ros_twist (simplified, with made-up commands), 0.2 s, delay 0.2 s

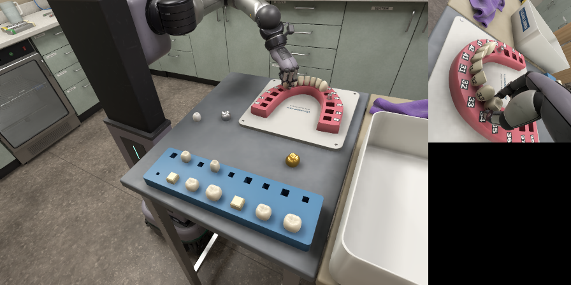R 142 -485 53, 3 4 -100, -54 -84 -5, 11, tips 13 23 105, 13 53 106, 5 38 53, -8 36 47. Base. Camera -553 -708 477, 58 46 -67, 52 -84 -13

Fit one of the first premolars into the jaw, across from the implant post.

twist: {linear: {x: -0.003, y: 0.000, z: 0.045}, angular: {x: 0.00, y: 0.00, z: 0.00}}
gripper: {position: 0.021}
thumb: {thumb_x: -0.001, thumb_y: -0.027, thumb_z: 0.000}
index: {index_x: 0.000, index_y: 0.041, index_z: 0.001}
middle: {middle_x: 0.000, middle_y: 0.000, middle_z: 0.010}
ring: {ring_x: 0.000, ring_y: -0.005, ring_z: 0.010}
cmd_vel: {linear: {x: 0.000, y: 0.000}, angular: {z: 0.00}}
